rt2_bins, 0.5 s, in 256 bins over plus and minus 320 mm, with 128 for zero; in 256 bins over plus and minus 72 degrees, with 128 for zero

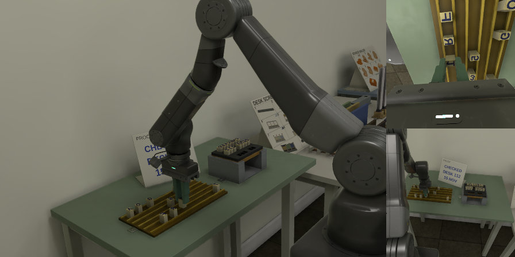R 579 36 53, 0 0 -100, 100 0 0, 19. Base. Camera -202 784 609, 66 -69 -30, -73 -68 -6

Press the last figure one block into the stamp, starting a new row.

0 129 104 154 128 128 81 255 128 128 128
